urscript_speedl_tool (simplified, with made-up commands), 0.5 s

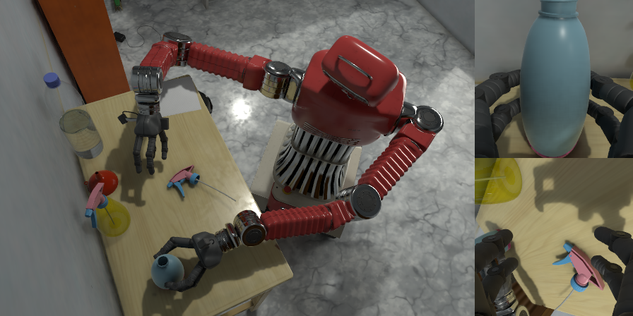R -192 934 518, 1 80 -60, 18 59 79, 88, tips 18 -52 146, 18 52 147, -18 52 147, -18 -52 147. L -123 953 214, -88 21 -42, -43 -1 90, 57, tips 19 37 146, 18 -36 146, -18 -40 146, -18 41 146. Camera 1750, 5 87 50, 100 -6 0

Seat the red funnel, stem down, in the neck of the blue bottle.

right: speedl(in_tool([0.073, -0.011, -0.023, 0.05, 0.75, -1.04]), a=5)
right: rq_move(76)
right: set_thumb([0.000, 0.000, 0.000])
right: set_index([0.000, 0.000, 0.000])
right: set_middle([0.000, 0.000, 0.000])
right: set_ring([0.000, 0.000, 0.000])
left: speedl(in_tool([0.000, 0.000, 0.000, 0.00, 0.00, 0.00]), a=5)
left: rq_move(169)
left: set_thumb([0.000, 0.000, 0.000])
left: set_index([0.000, 0.000, 0.000])
left: set_middle([0.000, 0.000, 0.000])
left: set_ring([0.000, 0.000, 0.000])
